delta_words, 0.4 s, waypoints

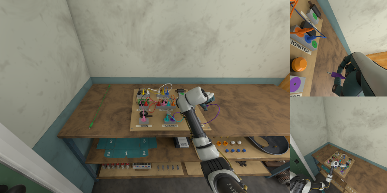R 381 446 495, 58 81 -6, 37 -20 91, 2, tips 18 33 107, 20 55 109, 6 45 63, -10 43 56, -22 42 51. Base. Head -17 33. Camera 561, 1 60 80, 100 -2 0

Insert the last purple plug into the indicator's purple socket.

R left 25 down 14 near 17 tipnear 11 ccw 10 tipright 9 close 2t500504497i501493496m500500500r500500500l500500500
